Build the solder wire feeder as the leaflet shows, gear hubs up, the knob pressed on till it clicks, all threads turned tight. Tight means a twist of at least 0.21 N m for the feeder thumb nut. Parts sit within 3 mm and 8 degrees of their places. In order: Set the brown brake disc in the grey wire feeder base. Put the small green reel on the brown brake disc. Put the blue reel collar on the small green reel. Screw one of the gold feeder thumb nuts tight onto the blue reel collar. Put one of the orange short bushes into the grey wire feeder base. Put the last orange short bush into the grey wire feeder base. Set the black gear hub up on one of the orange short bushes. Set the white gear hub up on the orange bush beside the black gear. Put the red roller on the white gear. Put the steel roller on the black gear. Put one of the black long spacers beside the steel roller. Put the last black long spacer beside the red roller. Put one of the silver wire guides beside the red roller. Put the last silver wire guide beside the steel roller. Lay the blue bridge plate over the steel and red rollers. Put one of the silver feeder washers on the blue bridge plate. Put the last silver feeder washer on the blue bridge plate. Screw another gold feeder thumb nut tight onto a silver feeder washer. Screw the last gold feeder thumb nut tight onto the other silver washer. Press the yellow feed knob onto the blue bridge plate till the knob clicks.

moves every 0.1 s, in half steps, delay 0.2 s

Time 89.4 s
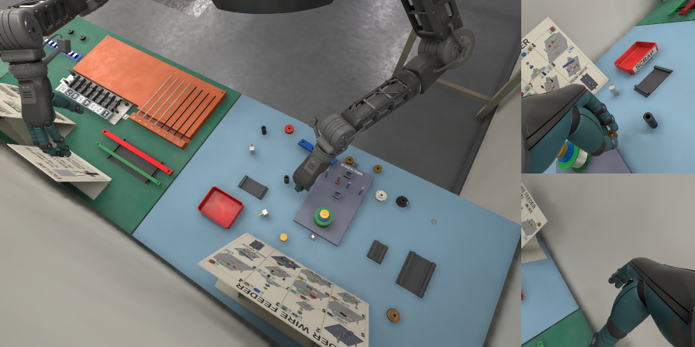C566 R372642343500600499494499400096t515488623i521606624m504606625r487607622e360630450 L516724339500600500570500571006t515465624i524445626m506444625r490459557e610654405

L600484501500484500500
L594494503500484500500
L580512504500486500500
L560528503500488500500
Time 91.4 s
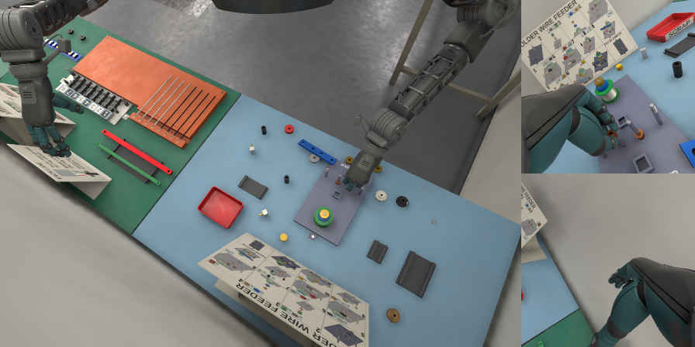C566 R372642343500600499494499400096t515488623i521606624m504606625r487607622e360630450 L547729340496600501554502584006t515466624i524445626m506444625r490458556e623641414

L498514500
L498512500
L500512502
L500512502
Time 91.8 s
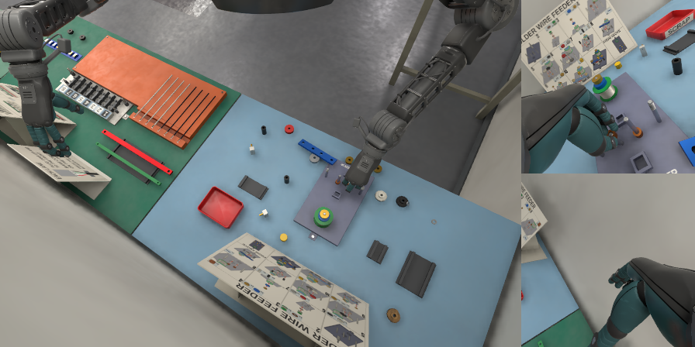C566 R372642343500600499494499400096t515488623i521606624m504606625r487607622e360630450 L547731340496600501554502584006t514466624i524445626m506444625r490458556e622642414

L500514500
L500514500
L500512500
L500512500
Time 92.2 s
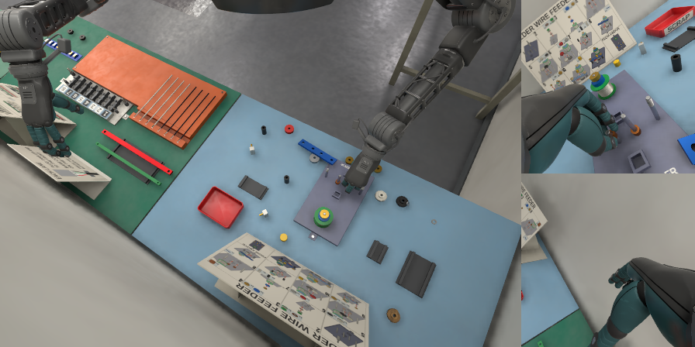C566 R372642343500600499494499400096t515488623i521606624m504606625r487607622e360630450 L547734340496600501554502584006t514466624i524445626m506444625r490458556e621644414

L498512500i497509496r500499500
L498512500
L500512500
L500512500
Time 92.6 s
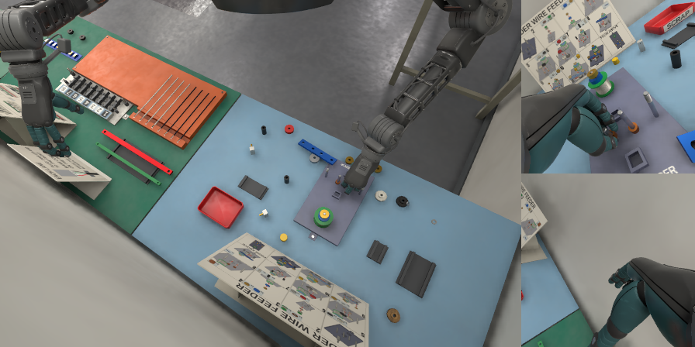C566 R372642343500600499494499400096t515488623i521606624m504606625r487607622e360630450 L547736340496600501554502584006t514466624i524445626m506444625r490457556e620645415

L500512500t503488497
L500512500
L500512500
hold
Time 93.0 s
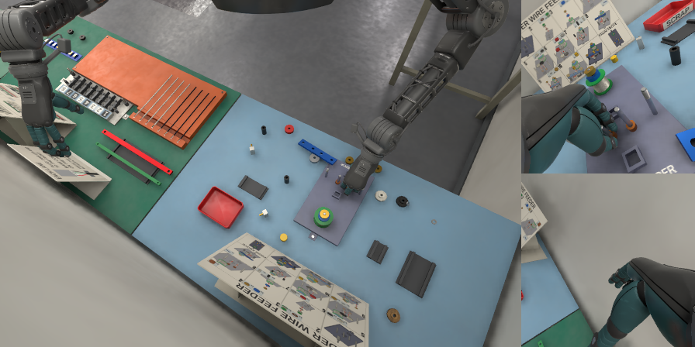C566 R372642343500600499494499400096t515488623i521606624m504606625r487607622e360630450 L547739340496600501554502584006t515466625i523445626m506445625r490457556e619646415

L500500500
L500500502
Lt501487496i499508497m500504498
hold
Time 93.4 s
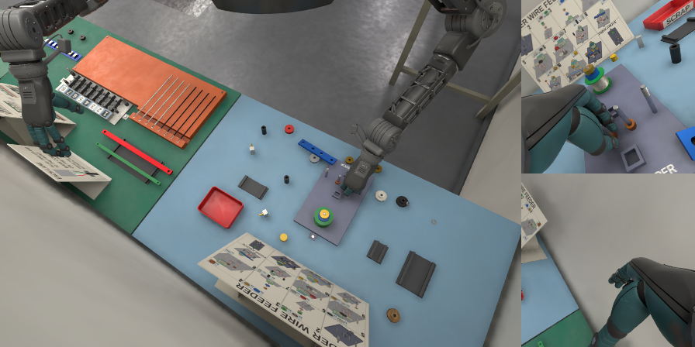C566 R372642343500600499494499400096t515488623i521606624m504606625r487607622e360630450 L547739340496600501554502584006t515467625i523445626m506445625r490457556e619647414

hold
hold
Lt501490497i498506498m500504498
L500498500t500496499i499502499m500502499
